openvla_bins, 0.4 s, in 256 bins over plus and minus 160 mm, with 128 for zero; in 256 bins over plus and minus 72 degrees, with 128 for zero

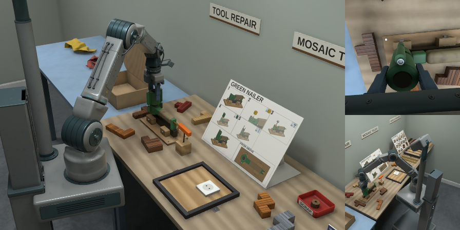R -85 -92 1917, 0 88 47, 52 40 -76, 52. Base. Camera 980, 0 -88 -48

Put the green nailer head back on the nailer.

128 136 133 128 128 128 97 128 128 128
